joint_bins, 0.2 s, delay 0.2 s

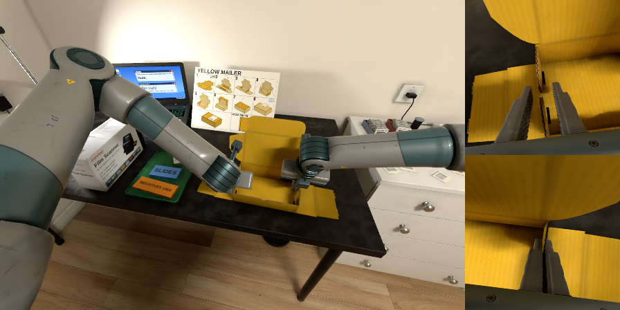R joints 96 28 -112 111 -117 70 -86, 639 -107 18, 40 -2 -92, -5 -100 0, 2. L joints 104 25 -126 128 -140 72 -62, 605 103 43, 64 -2 -76, -3 -100 0, 32. Torso joints 565. Base. Head 12 40. Camera 135 18 560, 75 16 -64, 21 -98 0

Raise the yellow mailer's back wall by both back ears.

128 128 128 128 128 128 128 0 128 128 128 128 128 128 128 64 128 128 128 128 128 128
